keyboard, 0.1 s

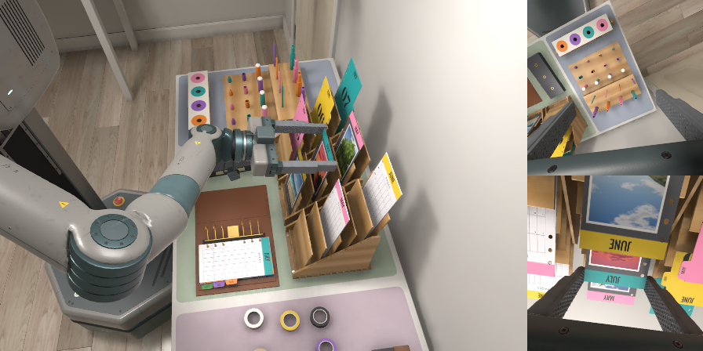R 103 690 551, 97 21 11, -12 0 99, 94. L -62 489 984, 0 100 0, 18 0 98, 128. Camera 909, -4 82 57, 100 5 0

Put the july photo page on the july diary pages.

R> d4 r23 w1 x2
